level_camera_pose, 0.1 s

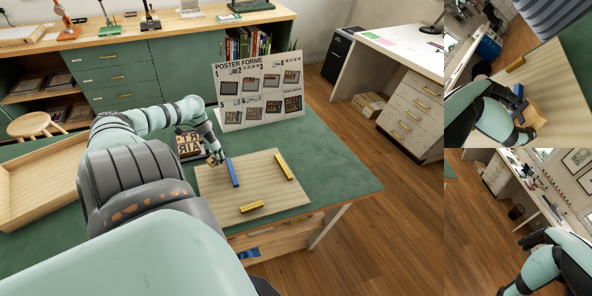R 462 414 -85, 0 100 0, 88 0 48, 81, tips 13 -10 103, 18 89 104, 3 90 105. L -50 606 505, 0 100 -1, -72 1 69, 32, tips 13 -17 104, 18 -61 105, 3 -61 106. Base. Head 61 46. Camera 1475, -2 73 68, 100 3 0
R615603229500600500588500548081t500500500i500500500m500500500 L487652376500600499428501569032t500500500i500500500m500500500 B500500500 E500500

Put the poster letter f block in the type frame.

R616603229500600500588500548081 L486652385500600500410500544017t501489498i500507499m500505499
